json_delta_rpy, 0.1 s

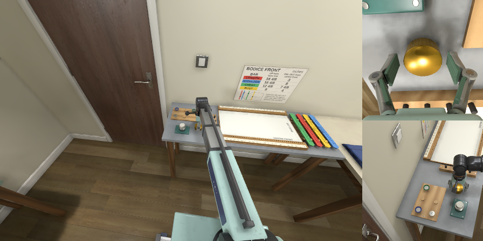R 744 139 25, 0 0 -100, 100 0 0, 77. Camera 35 180 792, 70 9 -71, 13 -99 0

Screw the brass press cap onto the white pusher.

{"arm": {"grip": 0.47}}
